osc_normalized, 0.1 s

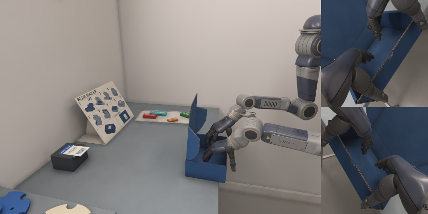R 439 -48 867, 3 1 -100, 88 47 3, 96, tips 15 -12 123, 21 104 125, 4 106 126, -13 107 122, -27 102 104. L 438 77 848, 1 -1 -100, -88 48 -1, 96, tips 15 12 123, 21 -106 124, 4 -105 126, -13 -106 121, -28 -105 102. Base. Camera 482 865 1388, 25 -90 -35, -97 -26 -3

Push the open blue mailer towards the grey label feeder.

[0.019, -0.001, 0.000, 0.000, 0.000, 0.000, -1.00, 0.000, 0.000, 0.000, 0.000, 0.000, 0.000, 0.000, 0.000, 0.000, 0.000, 0.000, 0.000, 0.000, 0.000, 0.000, 0.027, 0.010, 0.032, -0.007, -0.014, -0.025, -1.00, 0.000, 0.000, 0.000, 0.000, 0.000, 0.000, 0.000, 0.000, 0.000, 0.000, 0.000, 0.000, 0.000, 0.000, 0.000, 0.000, 0.000, 0.000]
